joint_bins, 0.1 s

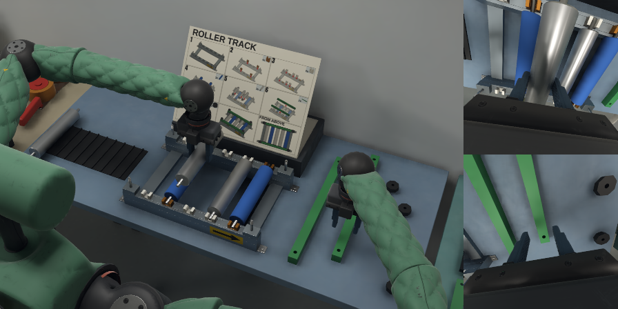R joints 114 78 -116 115 -87 85 -146, 645 -504 86, 0 0 -100, 3 -100 0, 46. L joints 100 24 -93 110 -82 88 -94, 661 -67 153, 0 0 -100, 1 -100 0, 43. Torso joints 591. Base. Camera -390 -682 1322, 65 32 -69, 43 -90 -1

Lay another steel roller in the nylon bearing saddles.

128 128 128 128 128 128 128 107 125 126 125 127 124 124 129 78 128 128 128 128
